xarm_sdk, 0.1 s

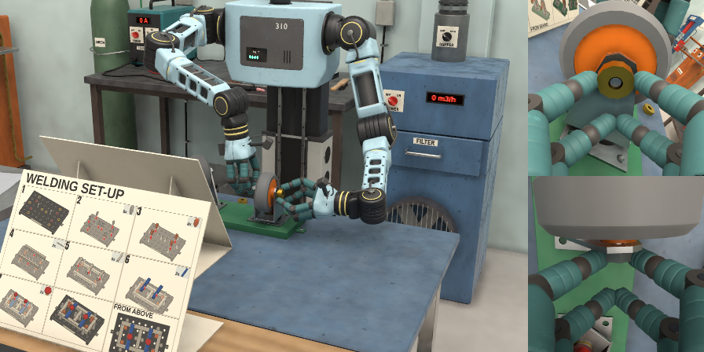R 460 86 906, -1 17 -98, 100 8 0, 13, tips 18 -13 130, 19 16 130, -19 4 130, -19 -6 130. L 443 186 890, 3 -100 -7, -83 -7 56, 24, tips 19 20 131, 19 -20 131, -19 -7 127, -19 7 127. Base. Camera 1913 783 1495, -86 -38 -33, -41 91 1
right.set_servo_cartesian([459.8, 86.3, 905.9, 179.8, -10.1, 94.7])
right.set_gripper_position(98)
right.move_thumb(18.2, -12.8, 130.0)
right.move_index(18.6, 16.3, 130.5)
right.move_middle(-18.6, 4.4, 129.7)
right.move_ring(-18.6, -6.5, 129.7)
left.set_servo_cartesian([442.9, 186.1, 889.6, 97.0, -55.9, -3.8])
left.set_gripper_position(180)
left.move_thumb(18.8, 19.7, 130.7)
left.move_index(18.6, -20.2, 131.1)
left.move_middle(-18.6, -7.0, 127.3)
left.move_ring(-18.6, 7.0, 127.3)
base.move(0.0, 0.0, 0.0)

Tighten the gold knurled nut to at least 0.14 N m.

right.set_servo_cartesian([459.7, 86.3, 906.2, 179.9, -10.1, 94.7])
right.set_gripper_position(0)
right.move_thumb(18.3, -2.0, 125.2)
right.move_index(16.6, 0.2, 124.4)
right.move_middle(-18.6, -10.6, 121.7)
right.move_ring(-18.6, 8.5, 121.7)
left.set_servo_cartesian([443.3, 186.2, 889.5, 97.0, -56.4, -3.8])
left.set_gripper_position(236)
left.move_thumb(18.8, 24.7, 130.7)
left.move_index(18.6, -25.2, 131.1)
left.move_middle(-18.6, -12.0, 127.3)
left.move_ring(-18.6, 12.0, 127.3)
